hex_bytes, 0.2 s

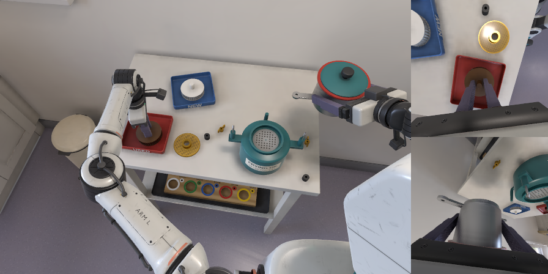R 336 658 505, -30 57 76, -93 -1 -37, 114. L -241 848 512, 0 100 0, 16 0 -99, 25. Base. Camera 890, -4 87 49, 100 5 0

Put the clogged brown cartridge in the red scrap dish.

8008008008008008002F18037FC7FE800800800BAE800800800
